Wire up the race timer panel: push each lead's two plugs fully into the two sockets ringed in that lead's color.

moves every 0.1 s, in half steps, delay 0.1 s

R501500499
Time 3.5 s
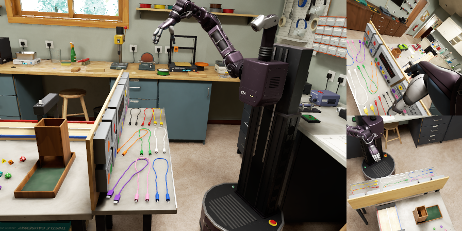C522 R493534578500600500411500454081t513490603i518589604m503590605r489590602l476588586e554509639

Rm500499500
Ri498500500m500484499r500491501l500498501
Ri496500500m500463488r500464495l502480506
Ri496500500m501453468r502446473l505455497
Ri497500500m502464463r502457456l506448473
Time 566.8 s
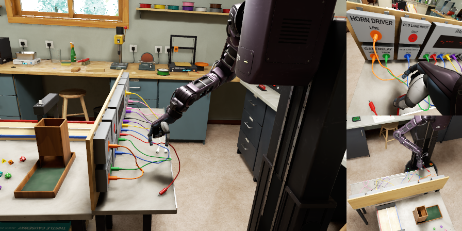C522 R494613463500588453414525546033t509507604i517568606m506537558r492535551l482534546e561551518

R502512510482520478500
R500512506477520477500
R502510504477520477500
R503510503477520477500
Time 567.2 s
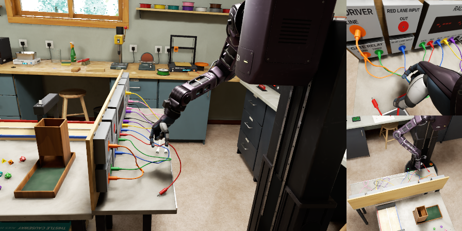C522 R495616465505581441427543553033t509507604i517568606m506537558r492535551l482534546e561550518

R504510504477518477500
R504510504477518477500
R503510503479518476500e485490508
R504510501479520476500
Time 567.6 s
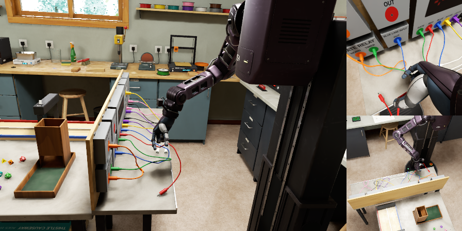C522 R496617465508569428442562553033t509507604i517568606m506537558r492535551l482534546e559549520

R504510501477520477500
R506508500477518477500
R506508500477518477500
R507508498477518477500
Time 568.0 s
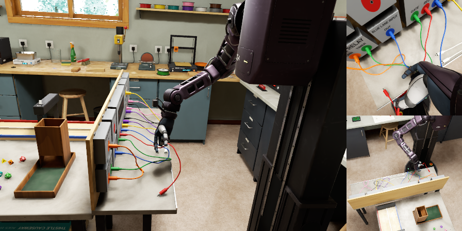C522 R496619465508555417461578548033t509507604i517568606m506537558r492535551l482534546e557548520

R507508498477520477500
R507508498477518477500
R507508498479518476500
R508508497479518476500
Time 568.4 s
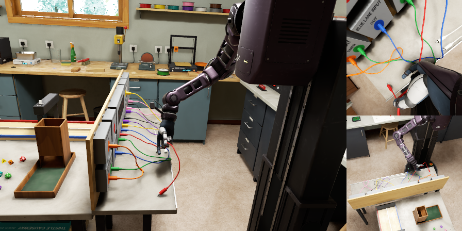C522 R498620465505540409480590539033t509507604i517568606m506537558r492535551l482534546e556549519

R507504495482516481500
hold
R504500496
hold
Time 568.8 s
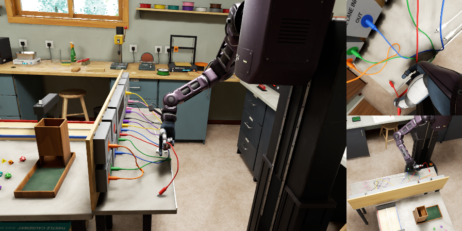C522 R498621465500531405493595531032t509507604i517568606m505537558r492535551l482534546e556551518

hold
Rt498487500
Rt497478497
Rt497478495
Rm500500501
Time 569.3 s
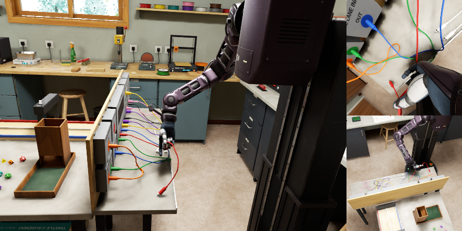C522 R498621465500531405493595531038t506502605i517568606m506536557r492535551l482534546e556551518

hold
hold
hold
hold
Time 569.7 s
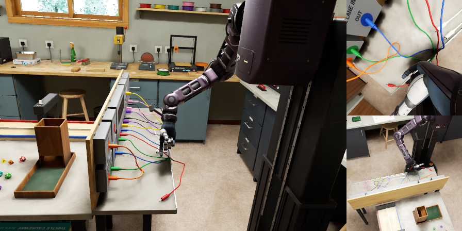C522 R499621465500531405493595531054t505485601i517568606m506536558r492535551l482534546e557551518

hold
hold
hold
R500490497e499488501
R500472497e499472501
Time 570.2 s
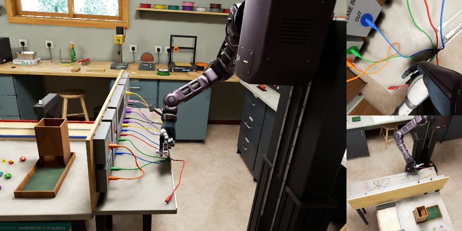C522 R499621465500531405493595531055t505484600i517568606m506536558r492535551l482534546e557551518

R500456497e499458501
R501450499e500452503
R501452499e500454503
R500462497e500460497
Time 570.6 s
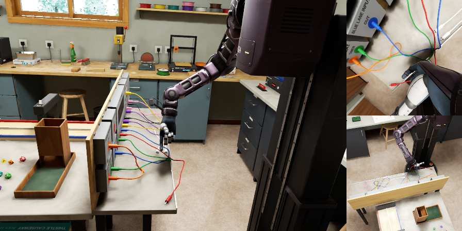C522 R499613465500531405493595531055t505484600i517568606m506536558r492535551l482534546e556544519

R500480497e500476494
hold
hold
R499498499
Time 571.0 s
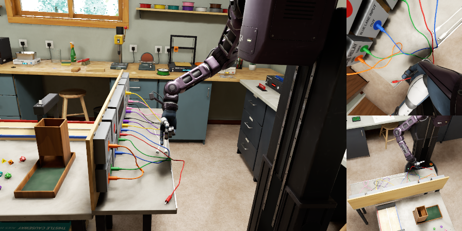C522 R499608465500531405493595531055t505484600i517568606m506536558r492535551l482534546e556538518

hold
hold
R501502493506498502500t507518505i495492500m500500505r500499504l501499504
R503506487512496508500t507522504i495489500
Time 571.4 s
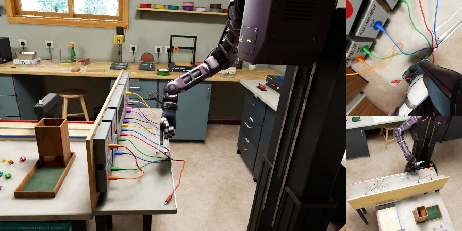C522 R499608465500531405493595531055t505484600i517568606m506536558r492535551l482534546e556538518

R507510477519494514500t506520503i497489500
R510514471527492518500t503512500l500500501
R511516467531490522500t501510500i500496500
R511516467533490524500t500510500
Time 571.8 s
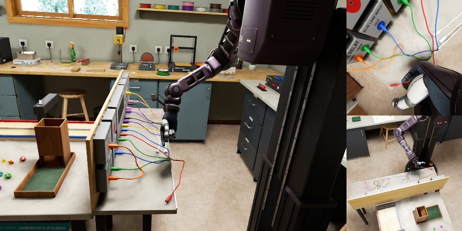C522 R500611462501542409484590541027t512506604i513556606m506536563r492534555l482533550e557539518

R511516467533490524500t500511500
R509518468533490524500t500511500
R508520467533490524500t500502500i500497499m500500499
R509520465533490524500t500505499i501492498m500500498r500500499l500500499
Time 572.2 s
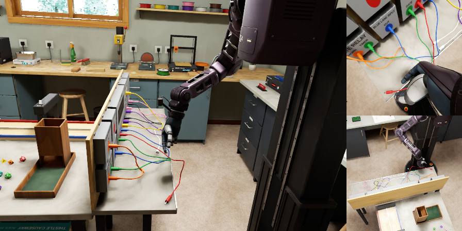C522 R502615456499561421467574558014t513519605i513554606m506536563r492534555l482533550e562544512

R511522467531488525500t500501500i500499500m499500500r500500501l500499500
R511526467528486525500t501507499i501496499m500500499r500500499l500500499
R509530468527484527500t500503501i499505501m500500501r500500501l500500501
R509534468524482527500t500502500
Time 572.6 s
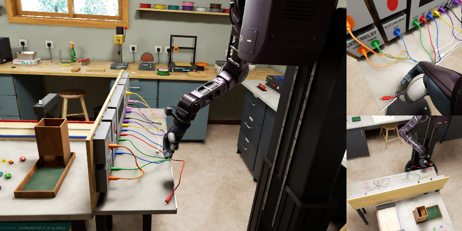C522 R504620450493576435451554568008t513523604i513550605m505536562r492533555l482532550e567551503

R510536471521480527500
R510540471520478529500
R510540471517476529500i500501500l501500500
R510540471517476529500e517514459
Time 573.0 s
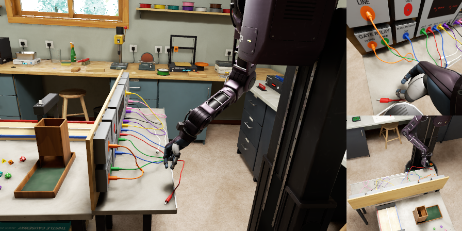C522 R505627444486583446433533567008t513525604i513554605m505537562r492533556l482533551e573555494

R510540471519476527500
R510540471519476527500
R508540473519476527500
R510540474517478526500
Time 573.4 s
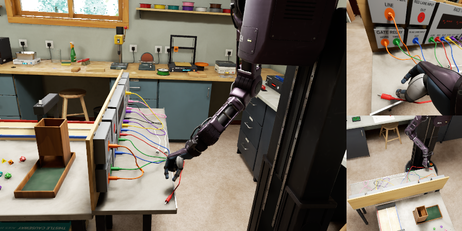C522 R507635439478586453419511557008t513525604i513554605m505537562r492533556l482533551e576558485

R509530478514482520500
R505520486509488514500
R499510492506492508500
hold
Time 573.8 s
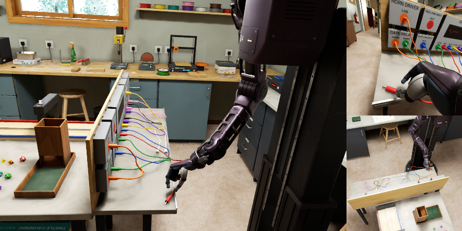C522 R509642435472586458412494546008t513525604i513554605m505537562r492533556l482533551e578560476

hold
hold
hold
R494508489500498500500
R489516482500496500500
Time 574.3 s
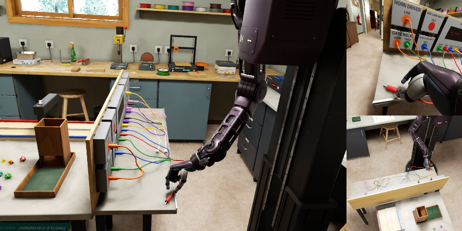C522 R509642435471586459411492545008t513525604i513554605m505537562r492533556l482533551e577561476

R486522480501496501500
R489526482
R494528486500498500500
R497524492
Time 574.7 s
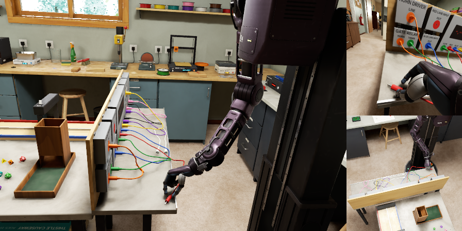C522 R506646432471586458410491543008t513525604i513554605m505537562r492534556l482533551e573562472

R498514496
R500506497
hold
R497504497t497497501
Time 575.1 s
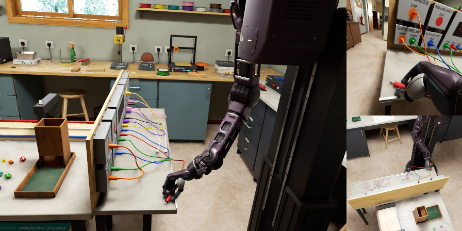C522 R506649431472586458410491542006t515526604i513554605m505537562r492533556l482533551e570563470

Rt496496501
R497506497t497501501i500495500
R497508497t498502501
R497510497i501494500
Ri500497500
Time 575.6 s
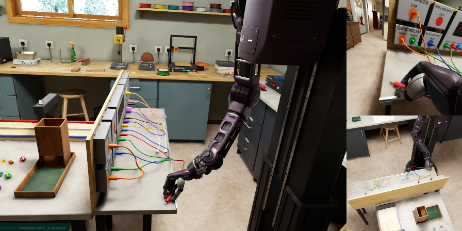C522 R507649431472586458410491542005t515527604i513552606m505537562r492534556l482533551e570563471

Rt497503499i501493498m500500499r500500499l500500499
Rt497508497i502489496m500500497r500500498l500500498
R497504497t498513495i503485493r500500497
R497492497i502486494m500500497l501500498
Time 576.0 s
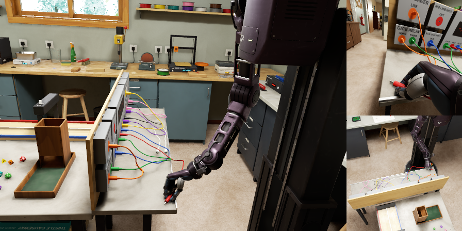C522 R506649431472586458410491542002t517528604i513549606m506537561r492533555l482533550e569563470

R493474502500504500500i502486495m500500497r500500498l501500498
R489454506500506500500t498512496i502488496r500500498l501500498
R488438516499514499500t498507498i501492498m500500497r500500498l500500498
R486426528498524496500t499505499i501494498r500500498l500500498
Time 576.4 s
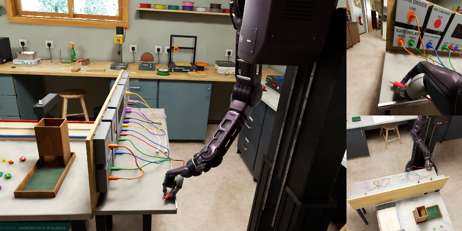C522 R505645431471586458411492544002t515528604i513549605m506537558r492533552l483533547e573562472

R485422535495532493500t500506498i501493497m500500497r500500498l500500498
R482420538494536492500t501508498i502491497r500501498
R480424538493538493500t502511497i502490497l500501498e520490520
R474436541491536492500t502512496i502489496m500501498r500501498e508494518
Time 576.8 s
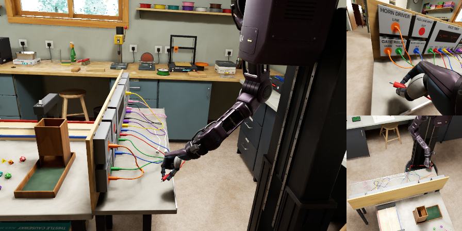C522 R503631437468586461419496558003t514528604i513549605m506537555r492533550l482533545e582559476

R469446544487534494500t501513496i501487495e498498514
R463456548484534494500t501514495i502485494r500501499l500501499e491500510
R459462549484534494500t501509497i502490497
R458466551483534493500t500506498i501494498
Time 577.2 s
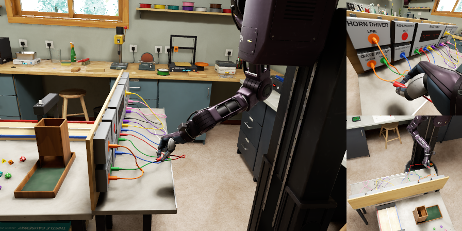C522 R497618448462585463438507578002t516528604i513549605m506538553r492534548l482534543e582558479

R458470551481532494500m500500501r499501500
R459470549481532494500l500500501
R458470551481534494500r500500501
R458468551483534493500e465506509
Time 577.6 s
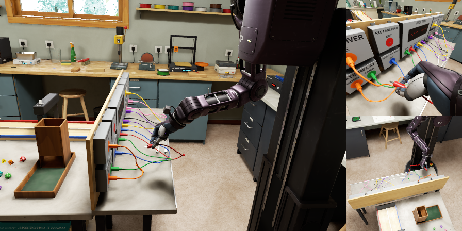C522 R488611458457582461458520588003t516528604i513549605m506538553r491536548l482535543e578559481

R459470549484532494500
R462472546484530494500
R470478537487524497500
R477484525491516498500
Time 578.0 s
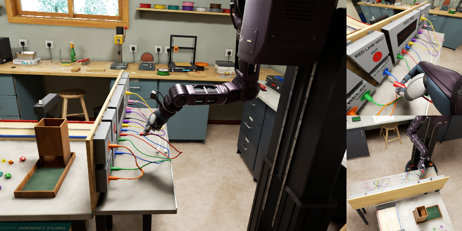C522 R480605468452579461479533592003t516528604i513549605m506538554r492535549l482535544e571560482

R488490513496510499500
R495496506
R497498500
hold
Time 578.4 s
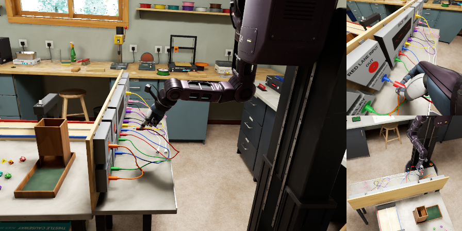C522 R477603472450578462487537592003t516528604i513549605m506538554r492535549l482535544e569561482

hold
hold
R492502501501500499500
R479504505
R461506511504500498500
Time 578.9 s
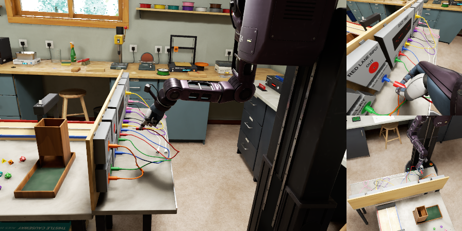C522 R476603473450578462487537592003t516528604i513549605m506538554r492535549l482535544e568561482

R448508513504498498500e450500509
R447506509504498498500
R453504504t501507498m500499501
R466500499t501506498i501494498
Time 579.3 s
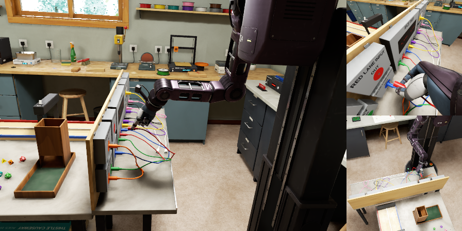C522 R467604475451579463487535593003t516528604i513549605m506538554r492535549l482535544e559561483

R476500497
R487500497
hold
R499498499
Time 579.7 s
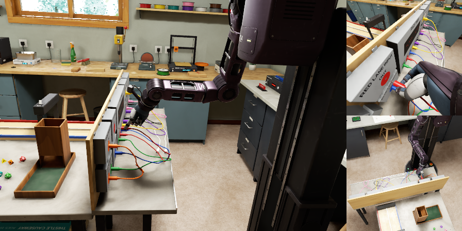C522 R462605475451579464487535593002t516528604i513549605m506537555r492535549l482535544e554562481

R500498500
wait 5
R501500499
hold
hold
hold
R494498498500496500500
R489498498500494503500
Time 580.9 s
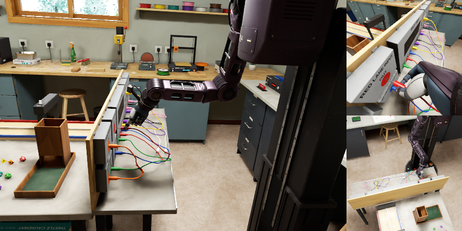C522 R462605475451579464487535593002t516528604i513549605m506537555r492535549l482535544e553562482

R489500498
R490500496
R493498496
R493498496
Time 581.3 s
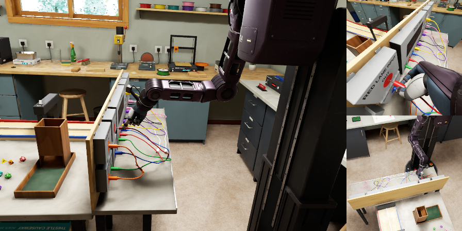C522 R460605475451579462484534593002t516528604i513549605m506537555r492535549l482535544e552561482

R494500498
R494500498
R494500498i501493498
Rt501508498i501491497
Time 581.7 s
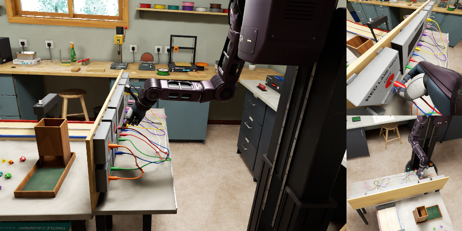C522 R459604475451579462484534593002t516528604i513549605m506537555r492535549l482535544e551561482

Rt502510498i502490497m500501499r500501499l500500499
Rt502511497i502488496
Rt502512496i502487496
Rt503514495i503485495m500500499r499500499
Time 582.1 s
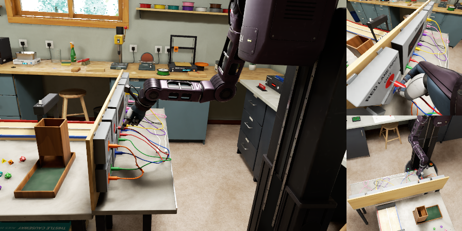C522 R459605475452579462484534593002t515529604i513549606m506538554r492536548l482535543e551561482

hold
R497498497t503513495i502485494
R501498499
R503498497500500497500
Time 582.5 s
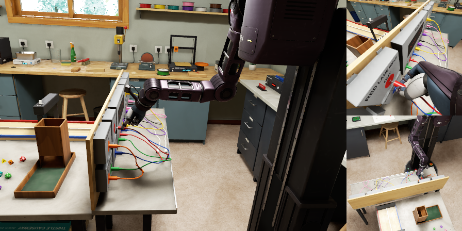C522 R459605475452579462484534593002t516529604i514549606m506538553r491536547l481535543e551561482

R503500500502500491500
R501500499501502490500t499509497i501491496
Rt497505499i501495498
R500500497500500497500i501494498m500500501
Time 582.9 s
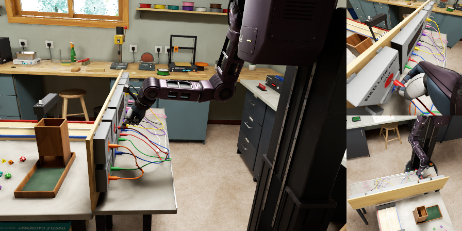C522 R459604475454581463485534593001t519529604i513548606m506538553r491536547l481535543e550561482

Rr500500501l501500501
hold
hold
R503500497
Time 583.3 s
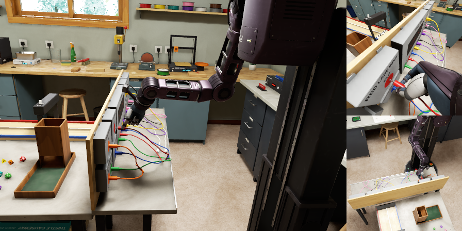C522 R459605475456582463486535593003t517528604i513549605m506538554r491536548l482535544e549561481

R505500494
hold
hold
hold
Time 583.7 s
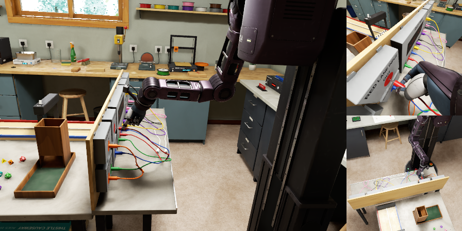C522 R460605475456582463486535593003t517528604i513549605m506538554r491536548l482535544e550561481

R497498497
hold
R496498496
R494500498
R494500498
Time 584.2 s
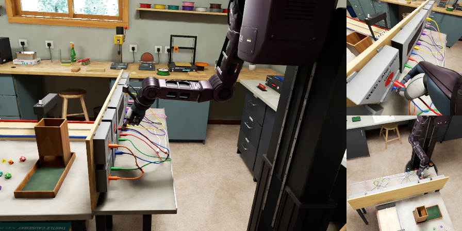C522 R459605474456582463486535593003t517528604i513549605m506538554r491536548l482535544e549561481

R494500498
hold
hold
hold
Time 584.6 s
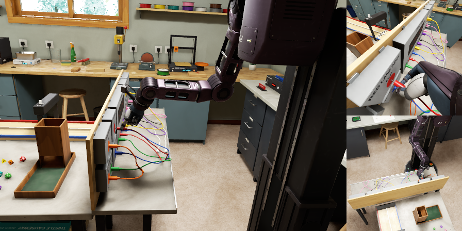C522 R458605474456582463486535593003t516528604i513549605m506538554r491536548l482535544e548561481

R496498499500496503500
R492498501500494503500
R489500501500494503500
R489500498500494503500t501508498i501492498
